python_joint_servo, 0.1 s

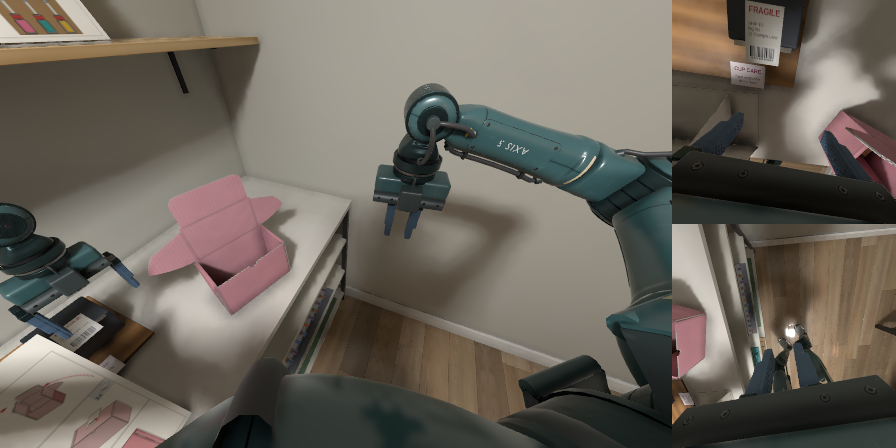R joints 87 56 -71 120 -83 104 -88, 385 -222 1130, 1 1 -100, -48 -88 -1, 27. L joints 100 65 -111 95 97 -78 76, 453 366 1012, -5 -5 -100, 74 -67 0, 107. Torso joints 488. Base. Head -15 41. Camera 110 -22 1424, 72 -20 -66, -27 -96 0
right.servo_j([1.518, 0.981, -1.248, 2.086, -1.457, 1.814, -1.529])
right.gripper.move(0.027)
left.servo_j([1.748, 1.135, -1.942, 1.663, 1.699, -1.369, 1.325])
left.gripper.move(0.107)
torso.move(0.488)
base.move(0.000, 0.000, 0.000)
head.move(-0.269, 0.721)

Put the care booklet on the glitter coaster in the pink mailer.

left.servo_j([1.664, 1.131, -1.945, 1.512, 1.710, -1.313, 1.224])
head.move(-0.268, 0.721)
